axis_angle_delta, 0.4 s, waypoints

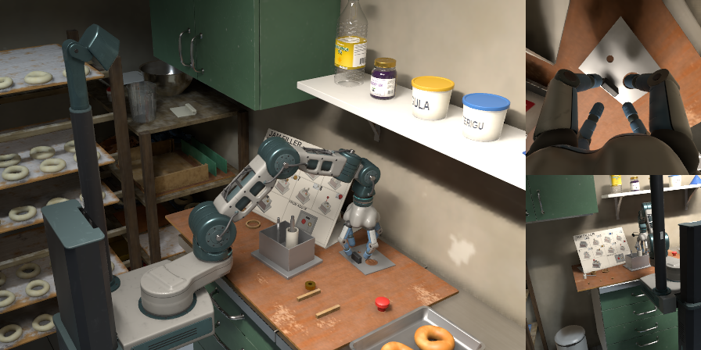R 683 -61 63, 0 0 -100, -8 -100 0, 57, tips 0 -38 158, 38 0 157, 0 38 158, -38 0 157. Base. Camera -459 -1307 1117, 48 76 -43, 85 -53 0

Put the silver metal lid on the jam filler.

position: -0.3 0.5 -2.7; gripper: 4.6; thumb: 0.0 0.3 0.0; index: -0.2 0.0 0.0; middle: 0.0 -0.2 -0.1; ring: 0.3 0.0 0.0
base: 0.0 0.0 0.0
